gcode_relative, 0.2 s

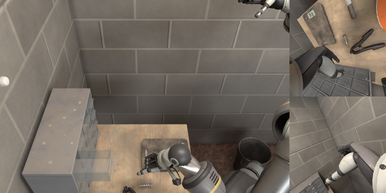R 417 -23 638, 41 85 -32, 90 -33 27, 81, tips 13 -10 103, 18 89 104, 3 90 105, -11 90 102, -24 88 86. L 416 515 169, 51 73 -45, -28 64 72, 15, tips 13 -20 104, 13 -59 105, 5 -37 62, -8 -34 56, -18 -32 50. Camera 51 864 1064, 50 -50 -70, -71 -71 0

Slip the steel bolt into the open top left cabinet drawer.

T2 G91 G1 X-3.9 Y-10.6 Z-15.4 A-6.7 B-2.6 C4.1 S15.2
